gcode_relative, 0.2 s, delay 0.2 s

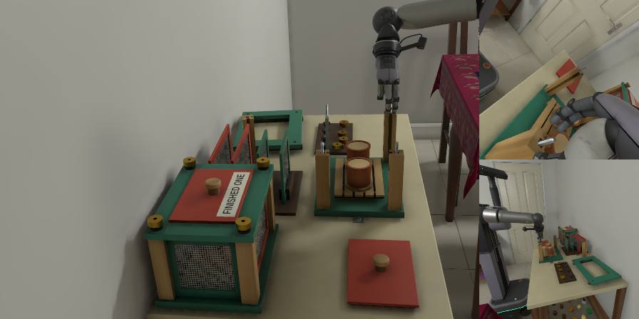R 402 -361 165, 1 0 -100, 3 100 0, 36, tips 13 15 104, 20 63 106, 5 64 105, -8 34 55. Base. Camera 493 913 661, 20 -88 -44, -98 -18 -9

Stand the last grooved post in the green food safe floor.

G91 G1 X-0.4 Y-0.4 Z7.8
